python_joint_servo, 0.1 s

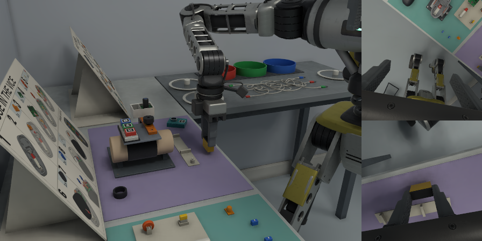R joints 78 77 -98 133 -106 78 83, 298 -282 44, 0 -1 -100, 43 91 -1, 38. L joints 142 32 -109 94 -47 98 -122, 382 130 391, 0 0 -100, 0 -100 0, 110. Torso joints 340. Base. Camera 888 267 454, -61 -68 -41, -74 67 -1
right.servo_j([1.353, 1.345, -1.709, 2.323, -1.853, 1.357, 1.452])
right.gripper.move(0.038)
left.servo_j([2.470, 0.552, -1.901, 1.633, -0.817, 1.715, -2.132])
left.gripper.move(0.110)
torso.move(0.340)
base.move(0.000, 0.000, 0.000)

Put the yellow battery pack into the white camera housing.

right.servo_j([1.413, 1.384, -1.649, 2.306, -1.751, 1.421, 1.376])
right.gripper.move(0.028)
